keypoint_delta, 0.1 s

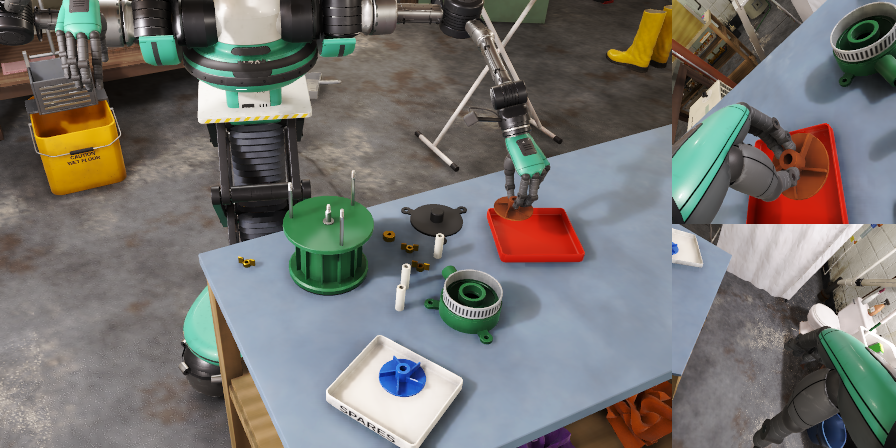R -435 542 1164, 0 100 0, 14 0 -99, 96, tips 15 -12 123, 21 106 124, 4 106 125, -13 107 122, -28 104 102. L 395 846 1184, 0 100 0, -38 0 92, 16, tips 15 -30 124, 23 -62 126, 6 -61 125, -10 -43 56, -22 -42 51. Base. Camera 1782, 0 61 79, 100 -1 0

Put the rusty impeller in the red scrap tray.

R500501500 L537524510506501486495501513t502477492i498514495m499510496r500500500l501501500 B500500500
